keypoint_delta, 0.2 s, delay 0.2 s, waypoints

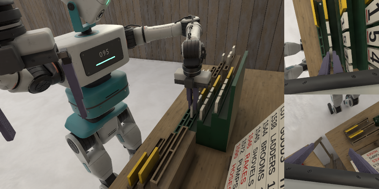R -216 211 287, 0 100 0, 94 0 33, 128. L 156 477 652, 5 99 9, 85 0 -52, 9. Base. Camera 612, -7 52 85, 99 13 0

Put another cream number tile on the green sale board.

R500500500500500499499500502 L500503499494499505510499496 B500500500
